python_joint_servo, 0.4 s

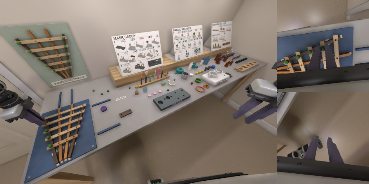R joints 74 103 -64 122 98 -96 -121, 289 -462 198, 1 0 -100, -62 -79 0, 30. L joints 88 70 -101 80 -88 77 -61, 464 496 62, -1 -1 -100, 94 34 -1, 14. Torso joints 352. Base. Head -7 45. Camera 151 -10 543, 70 -9 -71, -13 -99 0
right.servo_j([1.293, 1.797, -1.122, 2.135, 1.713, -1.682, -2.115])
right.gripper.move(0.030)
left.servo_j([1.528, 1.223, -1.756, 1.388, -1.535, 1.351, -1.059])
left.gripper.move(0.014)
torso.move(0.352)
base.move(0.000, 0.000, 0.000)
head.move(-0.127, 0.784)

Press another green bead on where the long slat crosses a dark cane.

left.servo_j([1.519, 1.220, -1.758, 1.391, -1.541, 1.338, -1.053])
left.gripper.move(0.000)
